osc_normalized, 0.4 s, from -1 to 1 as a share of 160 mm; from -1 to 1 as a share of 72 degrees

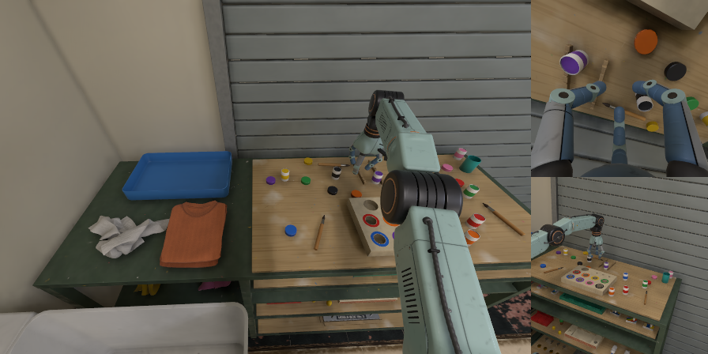R 665 -172 92, 6 -1 -100, 16 99 0, 44, tips 0 -31 147, 26 15 147, -26 15 147. Base. Camera 63 206 622, 73 -3 -69, -5 -100 0

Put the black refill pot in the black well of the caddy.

[0.072, 0.206, 0.073, 0.000, -0.019, -0.011, 0.37, 0.000, 0.000, 0.000, 0.000, 0.000, 0.000, 0.000, 0.000, 0.000, 0.000, 0.000, 0.000]
